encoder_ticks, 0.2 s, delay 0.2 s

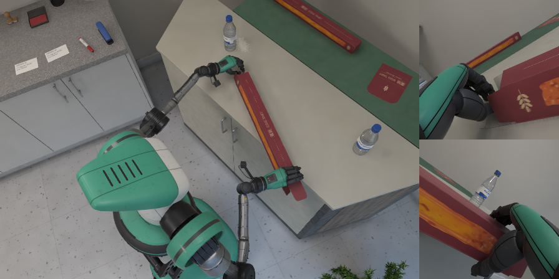R joints 6 32 -35 121 -47 -73 73, 497 -214 22, 60 -29 -74, 68 -31 67, 84, tips 15 -6 124, 21 101 125, 4 83 125, -12 100 122, -28 107 100. L joints 46 25 -10 49 75 -32 -45, 735 328 19, 52 -25 -82, -82 12 -56, 6, tips 16 -36 124, 21 -57 126, 4 -58 126, -12 -58 122, -28 -60 109. Torso joints 314. Base. Camera 21 -415 1413, 22 37 -90, 74 -67 -9
2117,2410,1646,3424,1517,1214,2879,84,15,-6,124,21,101,125,4,83,125,-12,100,122,-28,107,100,2573,2331,1937,2607,2898,1679,1536,6,16,-36,124,21,-57,126,4,-58,126,-12,-58,122,-28,-60,109,314,0,0,2048

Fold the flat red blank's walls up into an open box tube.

2109,2422,1629,3396,1428,1250,2947,85,15,-9,123,21,103,125,4,85,125,-12,100,122,-28,107,100,2576,2326,1937,2592,2903,1679,1521,20,13,-22,127,21,-57,126,4,-58,126,-13,-58,122,-28,-60,109,314,0,0,2048
